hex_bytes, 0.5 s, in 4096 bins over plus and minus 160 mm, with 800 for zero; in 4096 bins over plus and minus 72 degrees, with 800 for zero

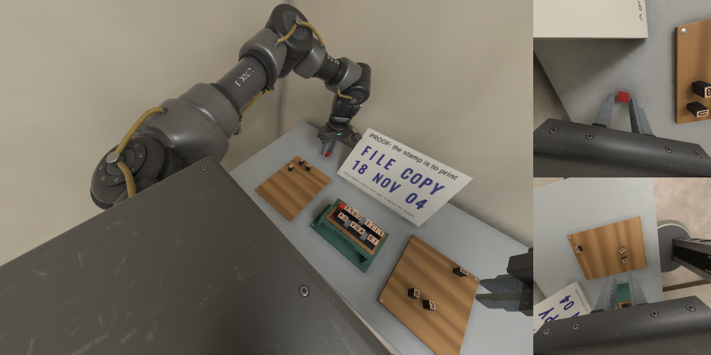R 383 362 20, 0 100 1, -72 1 -70, 21. L 251 524 520, 1 100 0, -95 0 -32, 26. Base. Camera 549, 0 81 59, 100 0 0

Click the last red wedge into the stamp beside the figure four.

800800800800800800CF97FE7FE807800800800FEF800800800
